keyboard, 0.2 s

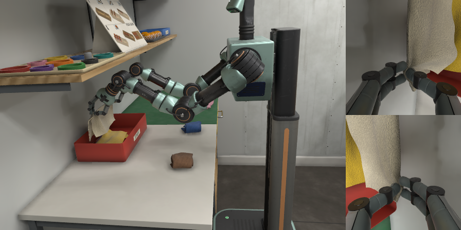R -383 396 1485, -74 67 0, -67 -74 11, 0, tips 0 -13 144, 12 1 146, -12 2 146. L -414 395 1286, -71 67 22, 66 74 -11, 0, tips 0 12 144, 12 -2 147, -12 -2 145. Base. Camera 630, -2 32 95, 100 7 0

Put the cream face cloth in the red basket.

R> d16 f11 s1 k1 l4 L> d15 f10 k1 l5
